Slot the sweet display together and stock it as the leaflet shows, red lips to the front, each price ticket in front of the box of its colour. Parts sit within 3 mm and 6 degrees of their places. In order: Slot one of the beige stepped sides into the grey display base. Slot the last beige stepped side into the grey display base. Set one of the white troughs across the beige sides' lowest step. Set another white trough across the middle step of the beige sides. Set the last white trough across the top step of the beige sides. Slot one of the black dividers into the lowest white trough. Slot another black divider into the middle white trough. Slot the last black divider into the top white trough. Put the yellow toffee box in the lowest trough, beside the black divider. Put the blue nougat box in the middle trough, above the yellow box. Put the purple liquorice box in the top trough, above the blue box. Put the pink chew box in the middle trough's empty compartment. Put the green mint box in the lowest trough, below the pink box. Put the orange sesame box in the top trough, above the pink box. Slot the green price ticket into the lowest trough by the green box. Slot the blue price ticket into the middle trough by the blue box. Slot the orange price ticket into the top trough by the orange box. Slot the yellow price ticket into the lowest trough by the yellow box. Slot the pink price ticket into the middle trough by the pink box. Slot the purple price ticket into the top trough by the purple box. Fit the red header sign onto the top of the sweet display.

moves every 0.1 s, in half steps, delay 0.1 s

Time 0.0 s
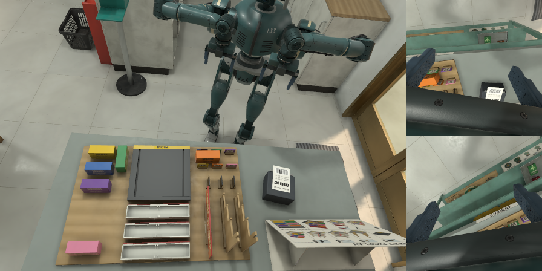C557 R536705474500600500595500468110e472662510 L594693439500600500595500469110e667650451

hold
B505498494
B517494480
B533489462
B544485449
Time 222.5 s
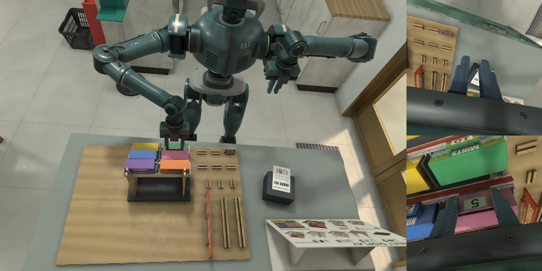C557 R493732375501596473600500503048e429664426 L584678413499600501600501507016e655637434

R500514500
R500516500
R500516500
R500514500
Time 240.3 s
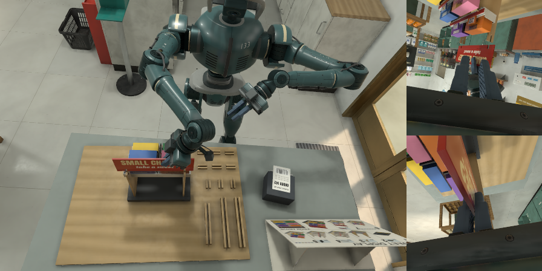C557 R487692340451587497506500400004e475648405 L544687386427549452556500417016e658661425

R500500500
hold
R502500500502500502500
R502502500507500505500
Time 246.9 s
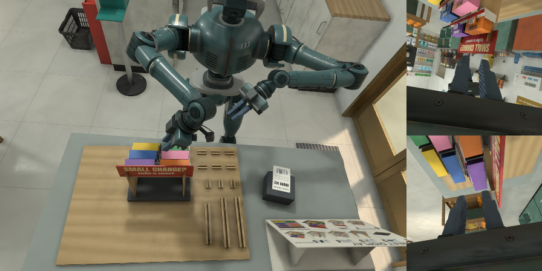C557 R486686356450586496506499400028e465636413 L544687387427549452556500417016e658661425

R498518567502502500540
R497518551502502500534 L500502500
R499512535
R500506516
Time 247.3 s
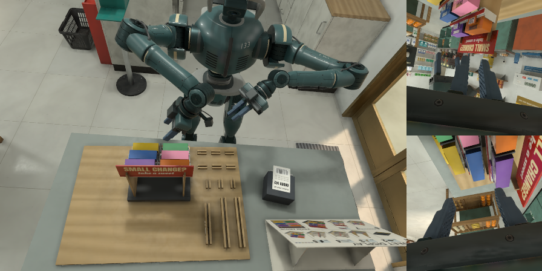C557 R486689371449586497505500400064e457631419 L544687387427549452556500417016e658661425

hold
hold
hold
hold
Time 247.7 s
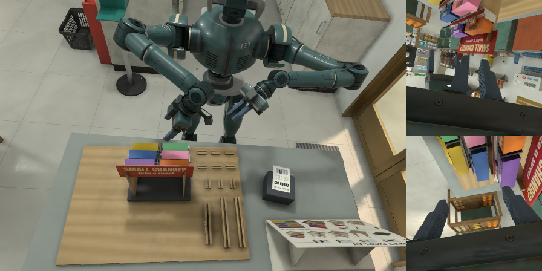C557 R486690373450586498505500400080e456631420 L544687386427549452556500417016e658661425

hold
hold
hold
hold
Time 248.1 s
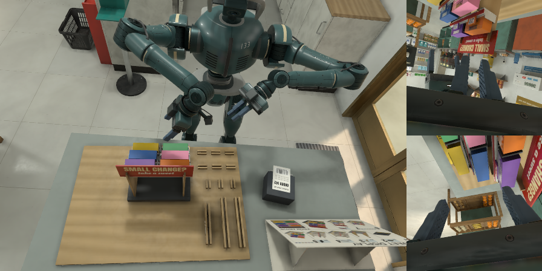C557 R486690373450586498505500400080e456631419 L544687387428549452556500417016e658661425

hold
hold
hold
hold
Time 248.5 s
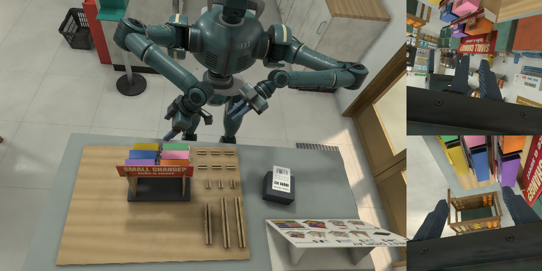C557 R486690373450586498505500400080e456631419 L544687386428549452556500417016e658661425

done
